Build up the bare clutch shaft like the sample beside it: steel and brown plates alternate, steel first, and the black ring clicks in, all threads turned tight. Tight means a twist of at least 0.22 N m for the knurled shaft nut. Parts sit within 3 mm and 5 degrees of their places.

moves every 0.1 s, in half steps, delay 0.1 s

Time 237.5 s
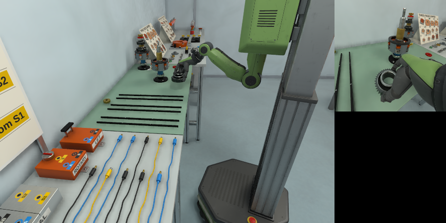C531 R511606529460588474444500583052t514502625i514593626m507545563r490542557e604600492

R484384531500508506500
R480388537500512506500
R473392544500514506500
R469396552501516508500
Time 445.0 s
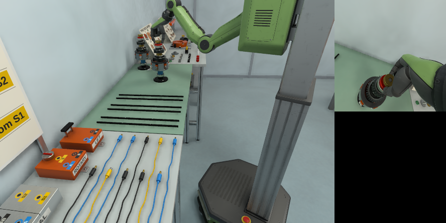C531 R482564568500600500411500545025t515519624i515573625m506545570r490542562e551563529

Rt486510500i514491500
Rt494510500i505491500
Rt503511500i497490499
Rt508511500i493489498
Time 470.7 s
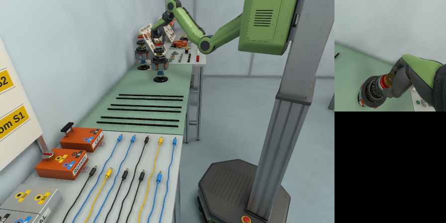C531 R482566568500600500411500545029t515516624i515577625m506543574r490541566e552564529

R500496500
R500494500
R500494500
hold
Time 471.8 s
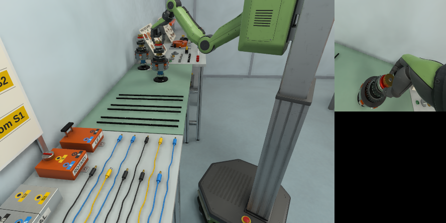C531 R482565568500600500411500545027t515518624i515576626m506543574r490541566e551563529

Rt500504500i500494500
Ri500494500
Rt500504500i500494500
Rt500502500i501496499
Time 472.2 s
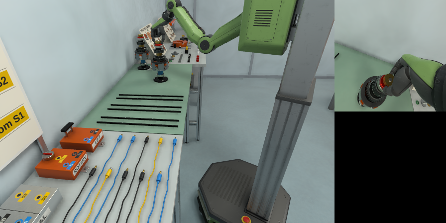C531 R482564568500600500411500545021t515521624i515571626m506543574r490541566e551563529

Rt500507499i501491498m500500499r500500499
R500500500t501512497i502487496m500500497r500500497
Rt501513497i502486496
Rt501513497i502485496m500500497r500500497
Rm500500497r500500497
Rm500500497
R500500498m500500497r500500497
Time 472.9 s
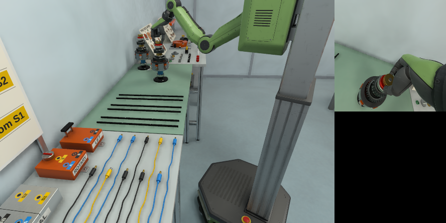C531 R482564568500600500411500545019t515522624i515569625m506543570r490541562e551563529

hold
Rm500500497r500501497
hold
hold
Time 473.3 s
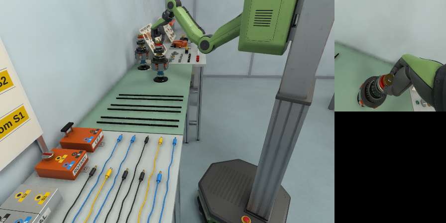C531 R482564568500600500411500545019t515522624i515569625m506543566r490541558e551563529

Rt500506499i501493499
Rt501500500i501500500m500500501r500499501
Rt500498500i500502500
Rt500497500i500503500
Rt500497500i500503500m500500501
Ri500502500
Rt500499500
Ri500501500m500500502r500500502
R498496500502496498500i500501500m500500504r500500505
R498490498504490496500m500500506r500500506
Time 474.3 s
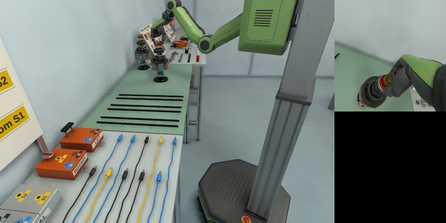C531 R482564568500600500411500545025t515519624i515574625m506543567r490541559e551563529

R498482498509482493500i500501500
R498474498513476489500m500500503r500500503
R498470498515472489500m500500502
R498470496515470489500
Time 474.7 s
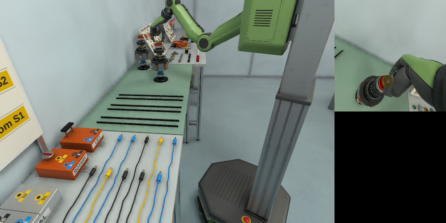C531 R482561568504600506406502535026t515519624i515575625m506543573r490541565e549560530

R498474496513474489500
R498478498509480493500
R500486498506488494500
hold
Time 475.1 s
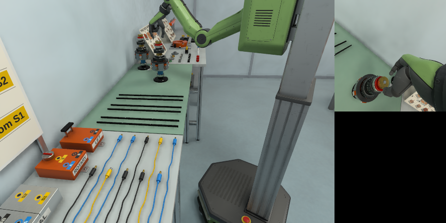C531 R482556567510598516402507518026t515519624i515575625m506543574r490540566e546555530

hold
hold
Rt500499501i500502501m500500501
Rt499492502i501509502m499501512
Rt500482501i504517501m498515534
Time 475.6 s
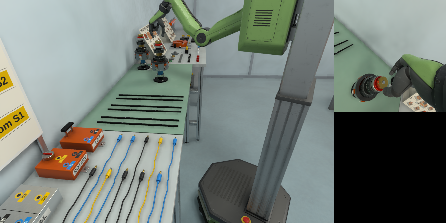C531 R482555567510598517401508515027t515518625i515577626m506543575r490540566e546554530

Rt500475499i505525499m499537547
Rt500477497m499558538
Ri505513497m502544519
Rm502528502
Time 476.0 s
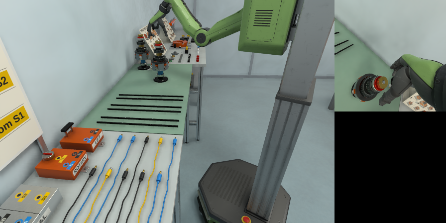C531 R482555567510598517401508515087t515492624i520602626m505587625r490540566e546554530

Rm501512499
hold
Rm500504500
hold
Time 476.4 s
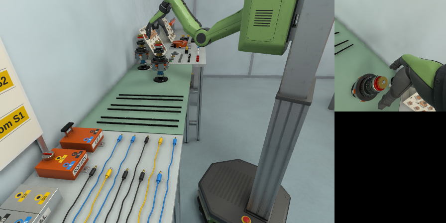C531 R482555567510598517401508515096t515488623i523601626m506606625r490540566e546554530

R500502500t500510502i501498500m500495500
R500506500502498500500t500517502i501491500m500488500
R500512500504494498500t500516501m500488500
R500514500504492498500t500511500m500488500
R500514498504492498500t500509500i500494499m500488500
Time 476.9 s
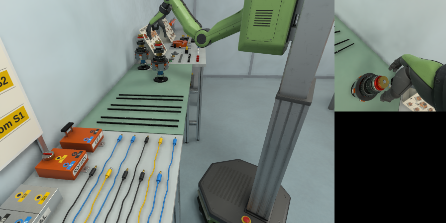C531 R482557568510598519401508513074t515504625i524592626m506595625r490540566e546555530

R500514498504494498500t500513500i500491500m500488500
R500516498504494498500i500490500m500488500
R500516500504492498500t500503500i500490500m500490500
R500514498504492498500t500502500i500491500m500495500
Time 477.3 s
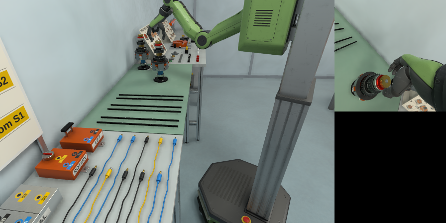C531 R482560567510597522401509508050t515517625i524583626m506580625r490540566e547557529

R500514498504492498500t500502500i500495500m500497500
R500514498504492498500t500503499i500498499m500498499
R500514500502494498500t501513498i499494499m500492499r500500498
R500512500502496498500t500500499i500499500m500499500r500500501
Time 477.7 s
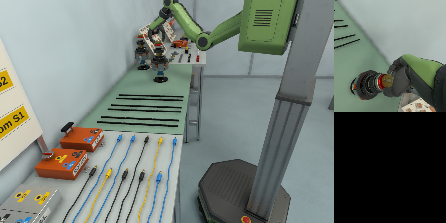C531 R482563567510596526401510503042t515519624i524576625m506575625r490540566e548559528

Rt500498500r500500501
Rt500495501
Rt500499501m500500501
Rt500509500i500499500m500490500
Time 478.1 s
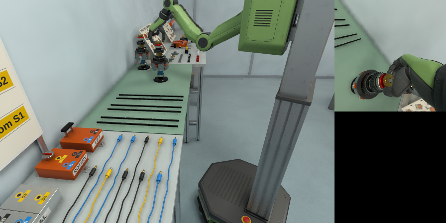C531 R482564567511596526401510502042t515518624i524575626m506575625r490540566e548560528

Rt500513500m500488500
Rt500513500m500487500
Rt500504499i500497499m500497498
Rt501514496i499492499m500492496r500500498
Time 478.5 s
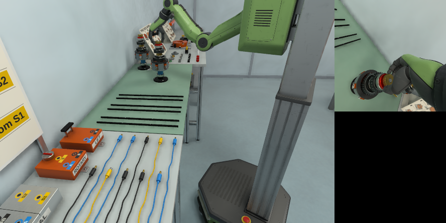C531 R482564567510596526401510502035t515523626i524574626m506571628r490540566e548560528

Rt502525491i499487497m500486492r500500497
Rt503531488i498485496m500483492
Rt503531489i499487497r500500497
Rt503532488i499487497m499484494r500500497
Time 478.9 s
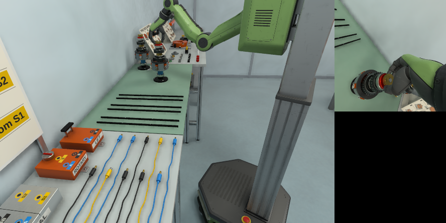C531 R482564568510596526401510502030t515524624i523570625m506568625r490540563e548560528

hold
R498502500498502498500r500500497
R498502502494510498500
R498500502490516499500
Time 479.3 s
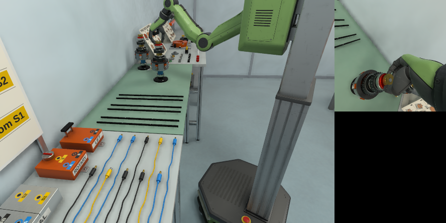C531 R482564567510596525401510503030t515524624i524570625m505568625r490541560e548560528

R498500504488518499500m500486494r500501497
R500500504488520499500
R500500506488520499500
R500500506488520499500r500501499
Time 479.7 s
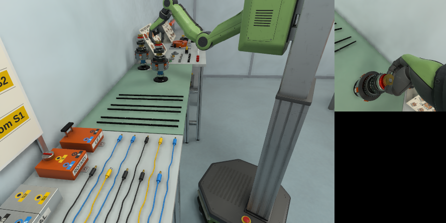C531 R482564567512598516402510515030t512524624i524569625m506568625r490541557e548559529

R500500506488520501500
R501500508488522501500
R501500508490522501500t510532488m500486495r500501499
R501500508490522501500
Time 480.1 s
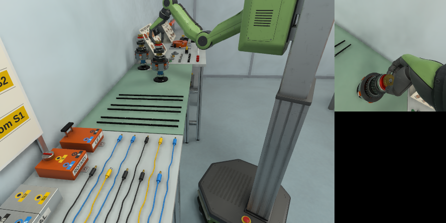C531 R482564567512599507404510528029t509524624i525569625m506568625r490542556e548558530

R501500508490522501500
R501500508488524503500t512532488i497489497m499485495
R501500508488524503500
R504500506490524503500t514533488
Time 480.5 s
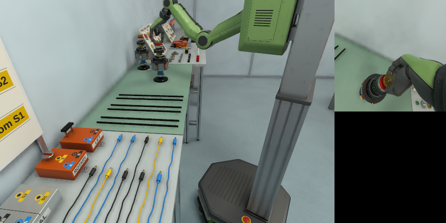C531 R482564568509600498409510541029t509524624i524568625m506568624r490543555e548558531

R503500508490522503500
R504502506490522503500
R502502504490524503500
R502502504490524505500t515532488i498487496m500487496
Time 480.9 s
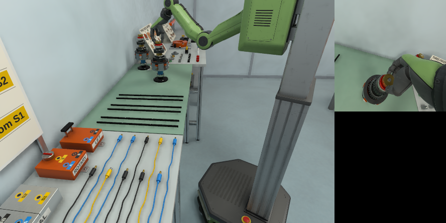C531 R482564568505599490416510553028t510525624i524569625m506567624r490543555e549558532

R502502504490522505500
R502502502492518503500
Rt516533488
hold
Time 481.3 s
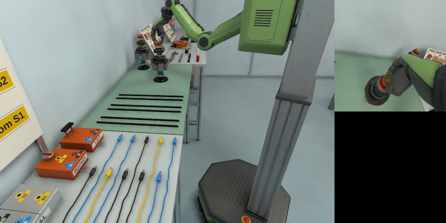C531 R482564568499599484423509563028t510525624i524568625m507567624r490543555e550560532

hold
R498500498500500500500
Rt517533487
hold
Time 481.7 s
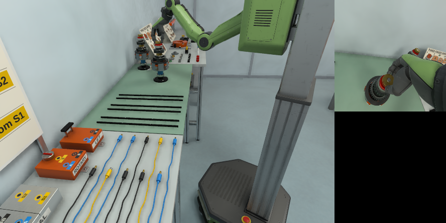C531 R482564568499599485422509562028t511524624i524569625m507567624r490543555e550560532

hold
Rt513527491i498490497m499490497
Rt505511498i499496499m499496499
Rt499499500i500501500m500501500
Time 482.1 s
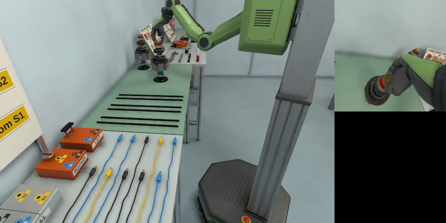C531 R483564568499599485422509562029t513524624i524569625m507567624r490543555e550560532

Rt499498500i500502500m500502500
Rt500497500i500503500m501503500
Rt501497499i500504500m501504500
Rt503494500i500505500m501508501r500498504
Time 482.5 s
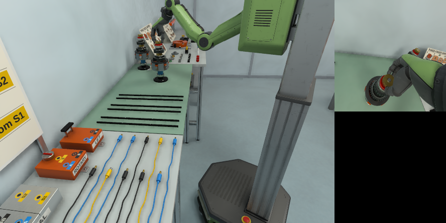C531 R482564568499599484423509563035t511521624i524572625m507569624r490543555e550560532

R500500500t503496500i500502500m500509501r500497506
Rt502498501m499507502r500497507
R498500500504488494500t501501501i500500501m499500501r500499506
R498502498511476491500t501501500r500500505
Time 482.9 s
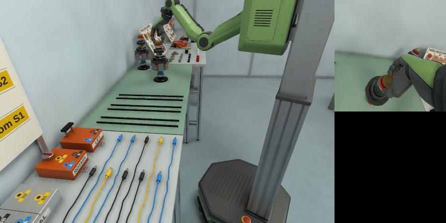C531 R482564568499599484423509563045t514517624i524575625m507578625r490540561e550560532

R496500496515468489500t501501500
R496500496517466491500
R496500496517464491500
R498500494517464491500
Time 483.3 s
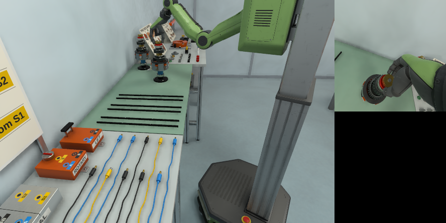C531 R482564568509599496411510544043t515518625i524575626m506575625r490540566e549558532

R498500494516466493500
R498500494518466495500
R500500496518466497500
R500500496518468497500
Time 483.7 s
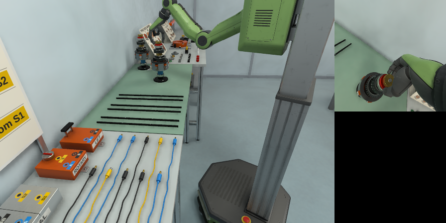C531 R482564568513599511403510522043t515518625i524575626m506575625r490540566e548558530

R502502496518470497500
R500502494518472499500
R500500496512482499500
R500500498504492498500
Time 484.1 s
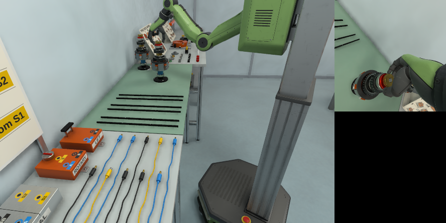C531 R482564567510596526401510503043t515518625i524575626m506575625r490540566e548560528

hold
Rt500504500i500495500m500496500
Rt500512500i500498500m500488500
Rt500512500m500488500
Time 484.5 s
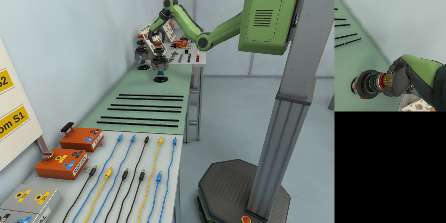C531 R482564567511596527401511501040t515519625i524574626m506573625r490540566e548560528

Rt500505500m500491500
Rt501507498i499493499m500496497
R500502500500500500500t502517495i499488498m500491495r500500497
Rt503529490i499484496m500486493
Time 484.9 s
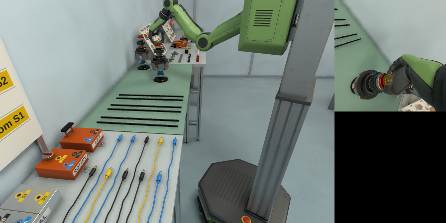C531 R482564567510596527401511501035t515522625i524574626m506571627r490540566e548560528

Rt503532489i499483496m499484494r500500497
Rt503533488i498483495m499483493r500500497
Ri498486496r500500497
Rm500487495
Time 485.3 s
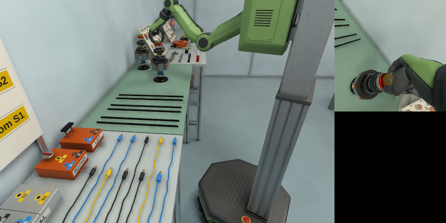C531 R482564567510596527400510501030t515524624i524569625m505567625r490540562e548560528

R500500502496506498500r500500497
R500500502492510497500t503532489
R500500504490514497500
R500500504490516499500t504532488r500501498
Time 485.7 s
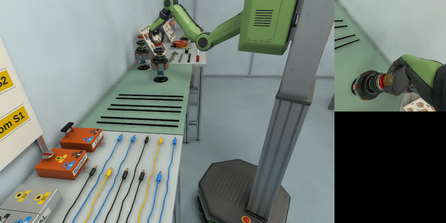C531 R482564567511597523401510506030t514524625i523569625m506568625r490540558e548559528

R500500506490516499500
R500500506492516499500
R500500506490516499500r500501499
R500500506490518499500
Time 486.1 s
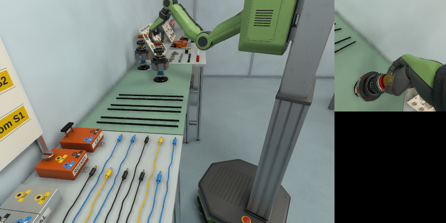C531 R482564567512598516402510514030t512524624i524569625m506568625r490541557e548558529

R501500508490518499500
R501500508492518501500t509532489m500488496r499501499
R501500508492518501500
R501500508490520501500
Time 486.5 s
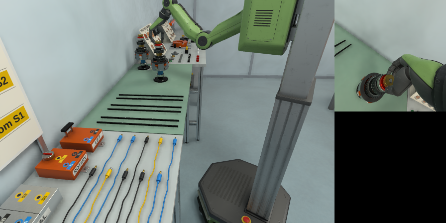C531 R482564567512599508404509526030t510524624i524568625m506568625r490542556e548558530

R501500508490520501500t511533488
R502500506490518501500
R504500506492518501500
R504500506490520501500t513533488
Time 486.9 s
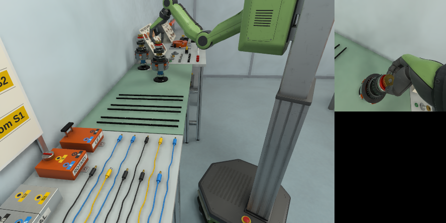C531 R482564568510599500408510537029t510524624i524568625m506568625r489543555e548558531

R504500506490520501500
R504500506490520501500
R504502506492520503500t515532488i497486496
R504502506492520503500
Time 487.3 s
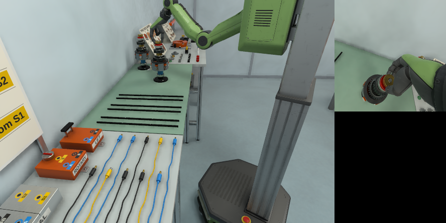C531 R482564568507599493413510548029t510524624i524568625m507569625r489543555e549558531

R504502506492520503500
R504502506490520503500
R504504506492520503500t516533488m498486496
R504504506492518503500
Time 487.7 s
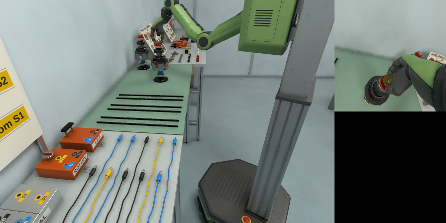C531 R482564568502599487419509558029t510524624i524568625m507569625r489543555e550559531

R504504506494514502500
Rt516533487m499486497
hold
hold
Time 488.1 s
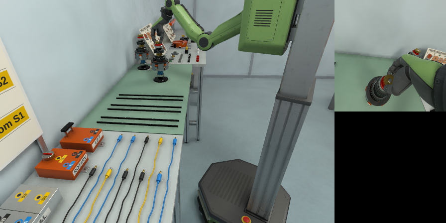C531 R482563568499599484423509563030t516524624i523568625m506569625r489543555e550560532

R500500502500500500500t510533488m499487497
hold
hold
hold
